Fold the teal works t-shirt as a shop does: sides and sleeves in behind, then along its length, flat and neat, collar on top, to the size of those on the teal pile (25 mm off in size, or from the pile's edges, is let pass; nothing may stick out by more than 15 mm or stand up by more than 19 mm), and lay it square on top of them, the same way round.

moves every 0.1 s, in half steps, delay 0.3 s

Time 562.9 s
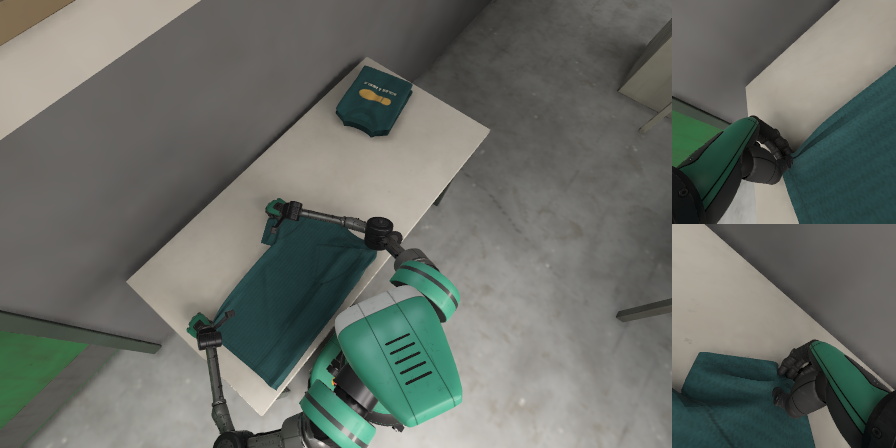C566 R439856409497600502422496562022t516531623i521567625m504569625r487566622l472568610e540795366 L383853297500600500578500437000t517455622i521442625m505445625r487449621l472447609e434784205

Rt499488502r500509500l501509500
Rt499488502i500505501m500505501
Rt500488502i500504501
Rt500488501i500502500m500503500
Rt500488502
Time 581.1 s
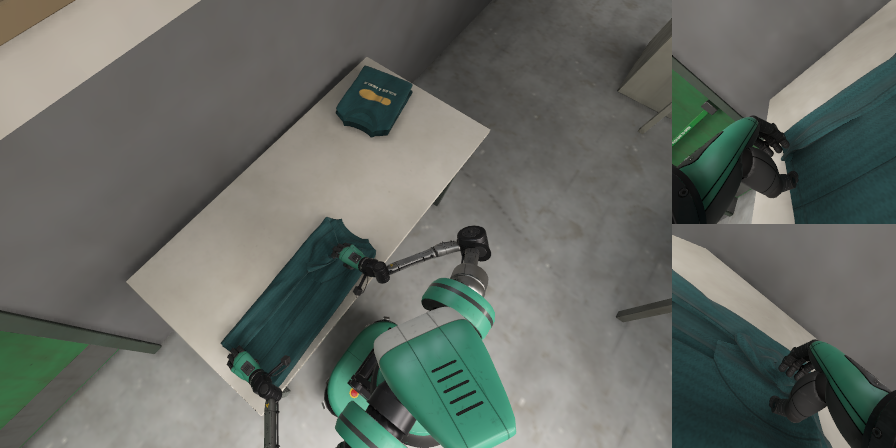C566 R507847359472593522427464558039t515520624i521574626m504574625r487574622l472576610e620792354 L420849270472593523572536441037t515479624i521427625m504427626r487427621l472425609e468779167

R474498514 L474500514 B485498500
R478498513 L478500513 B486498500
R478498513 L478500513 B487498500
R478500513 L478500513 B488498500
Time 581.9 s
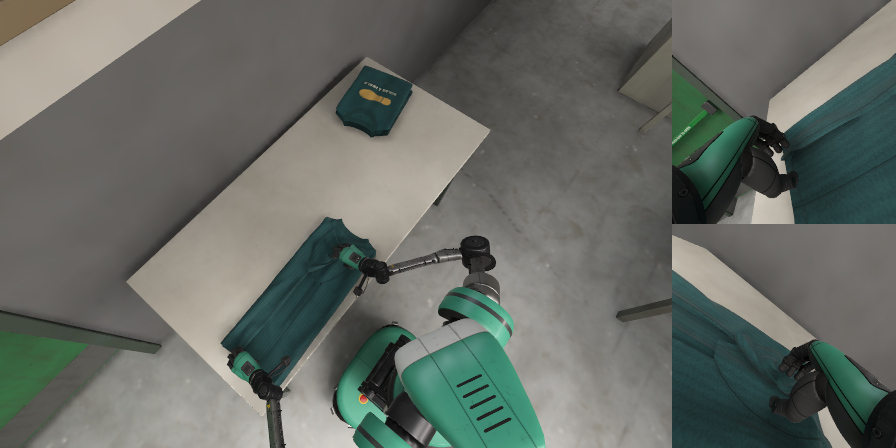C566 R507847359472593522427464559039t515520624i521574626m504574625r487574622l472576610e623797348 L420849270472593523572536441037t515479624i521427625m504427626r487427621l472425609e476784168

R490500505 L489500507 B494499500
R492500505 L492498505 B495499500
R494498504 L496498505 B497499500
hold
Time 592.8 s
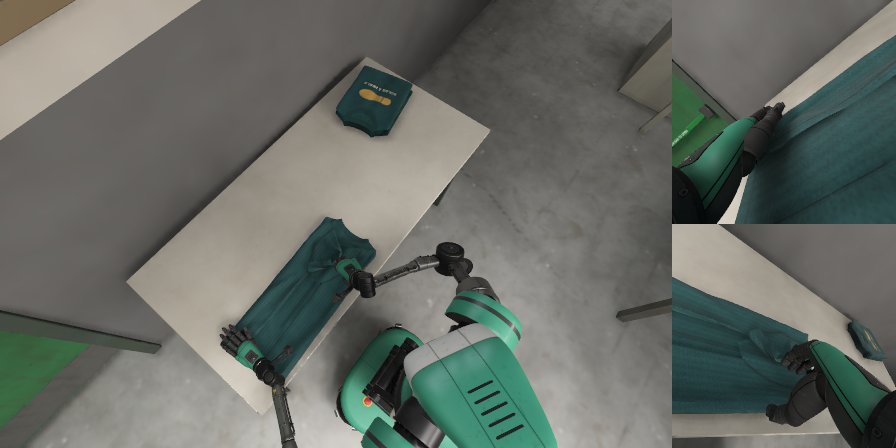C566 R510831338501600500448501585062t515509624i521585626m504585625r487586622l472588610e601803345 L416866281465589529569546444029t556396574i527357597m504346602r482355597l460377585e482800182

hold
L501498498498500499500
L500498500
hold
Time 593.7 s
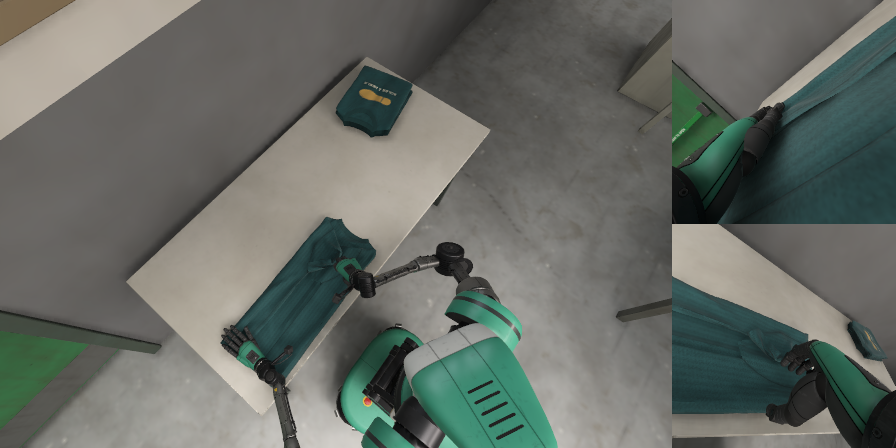C566 R510831338501600500448501585062t515509624i521585626m504585625r487586622l472588610e601803345 L417869282465589528570545444029t556396574i527357597m504346602r482355597l460377585e483802183

L501512498
L500512500
L502510501
L500510500
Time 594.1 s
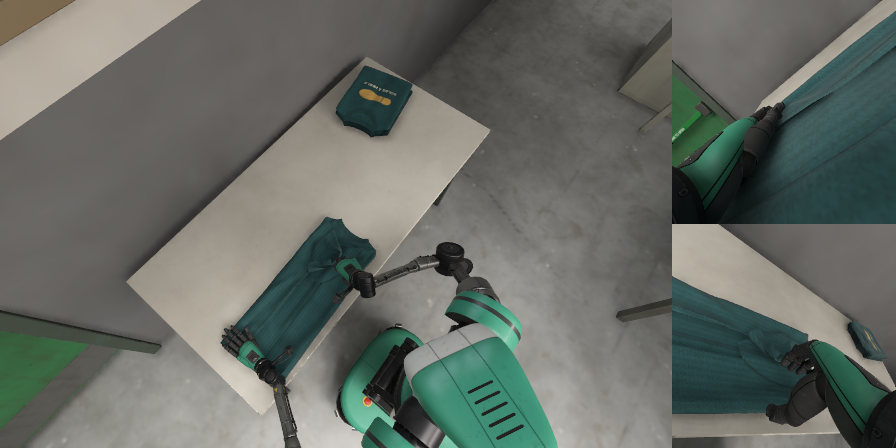C566 R510831338501600500448501585062t515509624i521585626m504585625r487586622l472588610e601803345 L417871281465589528569545444030t556396574i527356597m504346602r482355597l460377585e483803184

L500512500
L501512498500500500500m501501500
L501510498
Lt500501501i500501501m501500499
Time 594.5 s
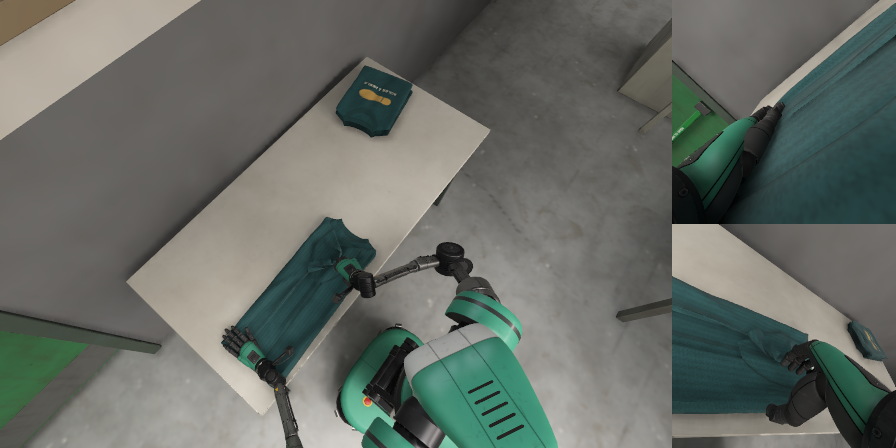C566 R510831337501600500448501585062t515509624i521585626m504585625r487586622l472588610e601803345 L417873282465589529569546444030t556396574i527356596m504346602r482355597l460377585e484805185

L501512498i499502501m500500499l499500501
Lt500501502
L503512499m500500501
Lt501502502r500500501
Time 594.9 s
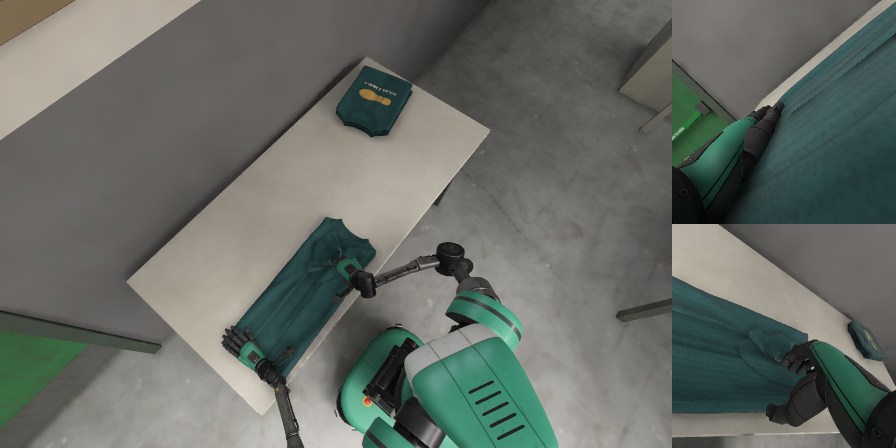C566 R510831337501600500448501585062t515509624i521585626m504585625r487586622l472588610e601803345 L416873282464589529569546445029t555395573i527356596m505347601r482355597l460376584e485805185

Lt501502502i501501501
Li501501502l500501501
hold
L503510499t502502503
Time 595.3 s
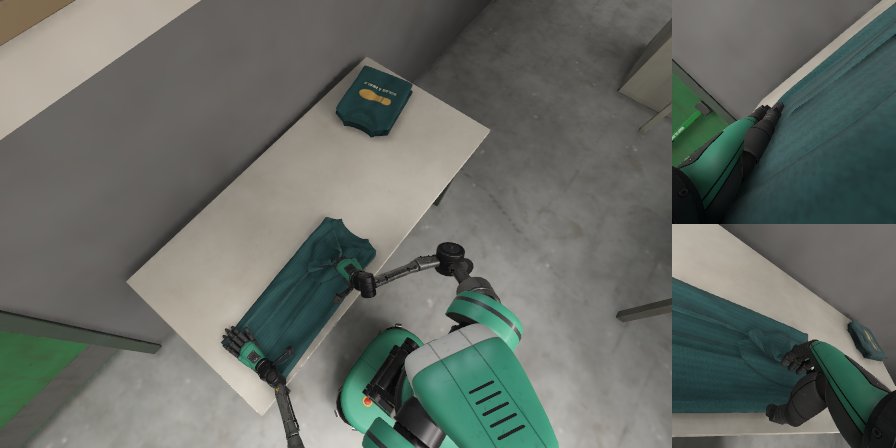C566 R510831337501600500448501585062t515509624i521585626m504585625r487586622l472588610e601803345 L417873282465589529569546445029t554395574i526357597m505346602r482355597l460376585e485805185

L501496498i501500501
L500476500l500501501
L500458500t501501501
L501446503497500501500t500500499i500501500
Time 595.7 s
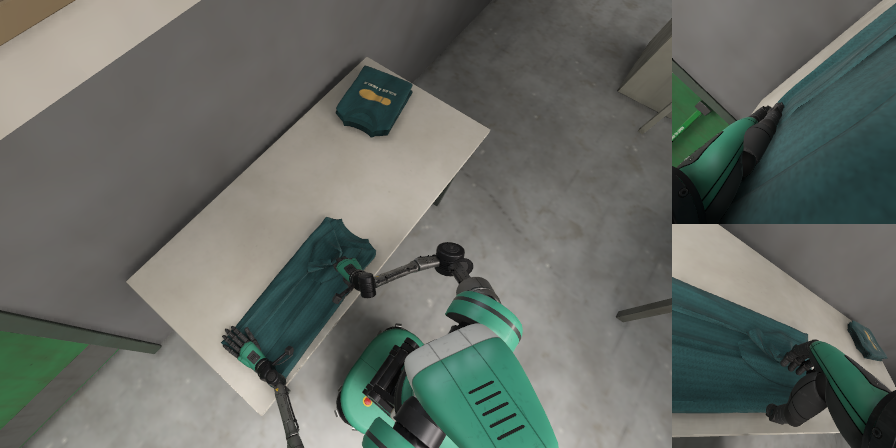C566 R510831337501600500448501585062t515509624i521585626m504585625r487586622l472588610e601803345 L417873281465589529569546445030t556396575i527357598m505346602r482355598l460377585e484805185

L516444514t499499498i499500499
L533446533
L546456549t500499499e489492513
L554470558
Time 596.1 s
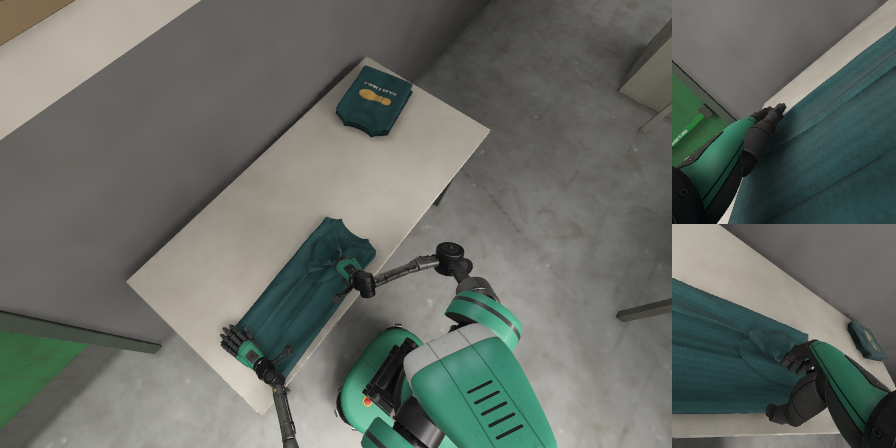C566 R510831337501600500448501585062t515509624i521585626m504585625r487586622l472588610e601803345 L418863283464589528569545444030t556397575i527358598m505346602r482355598l460378586e481800181

L554482558
L552488555
L549494552
L547496551e505516540
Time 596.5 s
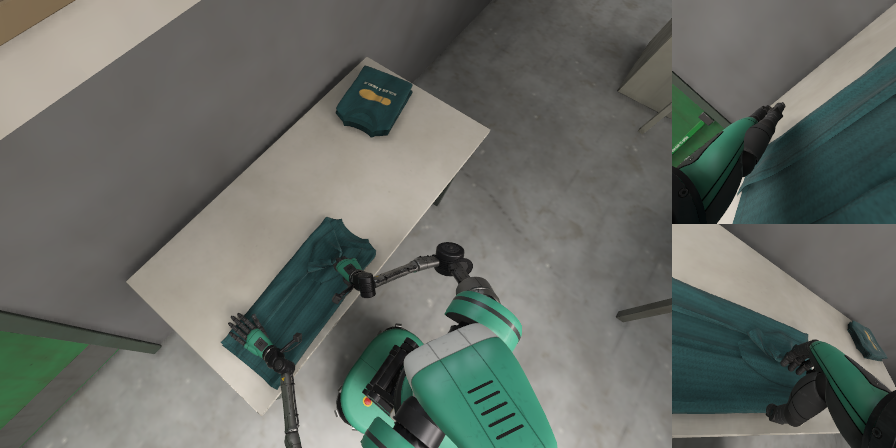C566 R510831338501600500448501585062t515509624i521585626m504585625r487586622l472588610e601803345 L428856294465589528569545444029t556396574i526357597m505346602r482355598l460378586e480801186

L541498547
L534498540
L523500523
hold
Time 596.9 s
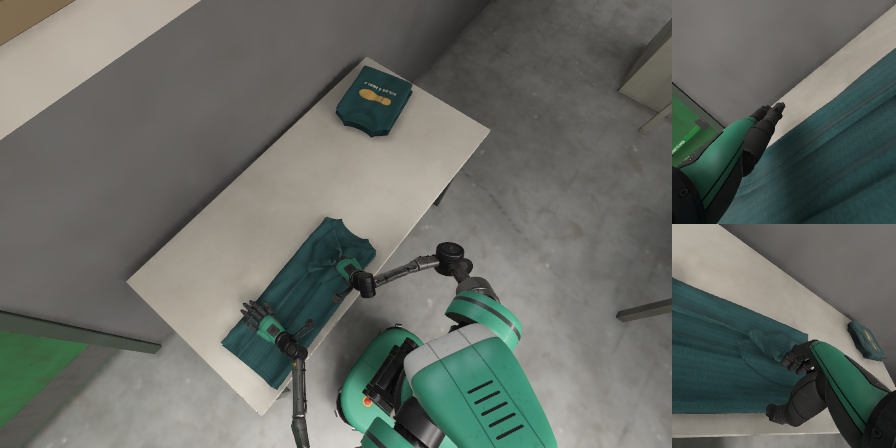C566 R510831338501600500448501585062t515509624i521585626m504585625r487586622l472588610e601803345 L438855304465589528569545444029t556396574i526357597m505346602r482355598l460378586e482804194

L500500500
hold
hold
Rt510505501i500507499m500502500
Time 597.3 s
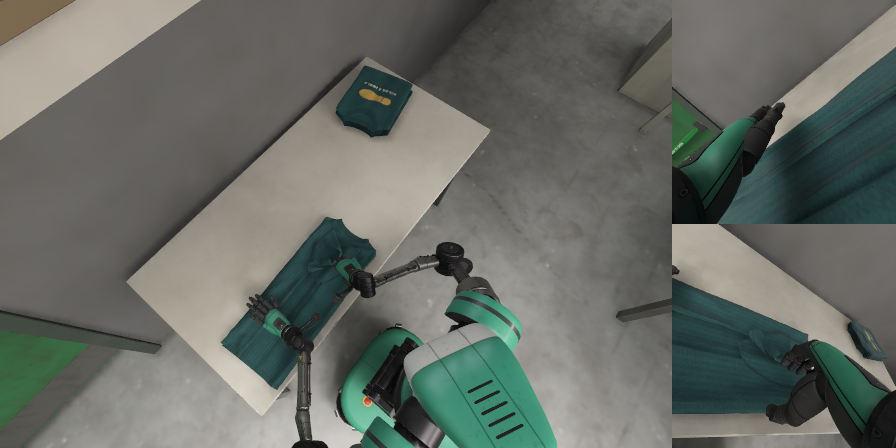C566 R510831337501600500448501585062t515509624i521585626m504585625r487586622l472588610e601803345 L441855308465589528569545444029t556396574i526357597m505346602r482355598l460378586e482806196

Rt537524497i501523495m500517502r500508500l499502499
Rt554548482i503542485m500543495r498527497l497509497
Rt545568464i505544478m501552486r497541490l492523488
Rt509573454i504532480m501547477r496544481l490529481
Rt485554463m501523485r497529483l491525480
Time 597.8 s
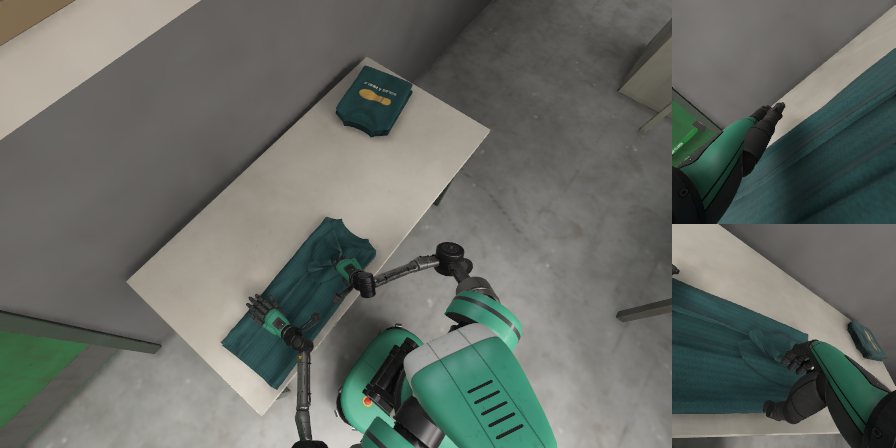C566 R510831338501600500448501585062t538520625i522600623m504595627r487590622l472589609e601803345 L441855308465589528569545444029t556396574i526357597m505346602r482355598l460378586e482806196

Rt485525483i501508492m500511491r498515488
Rt490507497i501505495m500506494r499508492
Rt495502501r500505494
R492508504503498503500t496502500l500502497 L499500497
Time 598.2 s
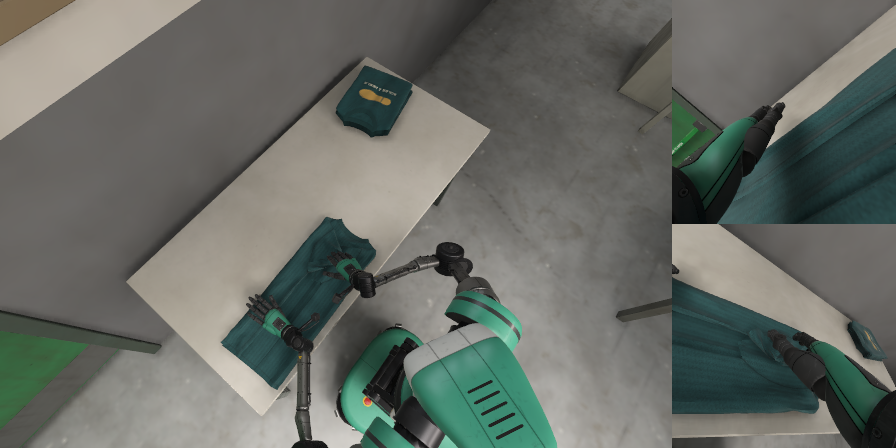C566 R510831338501600500448501585029t563600576i526639601m505648607r483638604l462618591e601803345 L441855308465589528569545444029t556396574i526357597m505346602r482355598l460378586e482806196

R480518510509494505500l500501498 L496502494
R469528514514490509500t501500500 L494504494
R464532517515488512500t501500499 L491506490502500501500
R461538520517486512500 L491506490
